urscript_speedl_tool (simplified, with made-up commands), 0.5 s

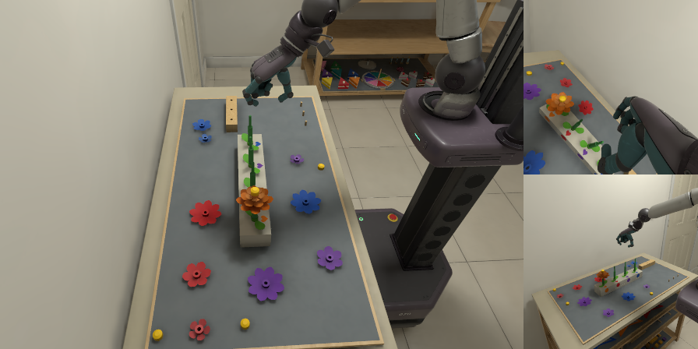R 26 500 721, 0 100 -2, -95 0 -32, 32, tips 16 15 108, 16 79 109, 6 43 74, -10 41 66, -21 39 60. Base. Camera 819, 1 72 70, 100 -2 0

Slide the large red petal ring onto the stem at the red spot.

speedl(in_tool([0.015, 0.148, 0.172, -0.02, 0.15, -0.63]), a=5)
rq_move(170)
set_thumb([0.000, 0.000, 0.000])
set_index([0.000, 0.000, 0.000])
set_middle([0.000, 0.000, 0.000])
set_ring([0.000, 0.000, 0.000])
set_little([0.000, 0.000, 0.000])
set_base([0.000, 0.000, 0.000])
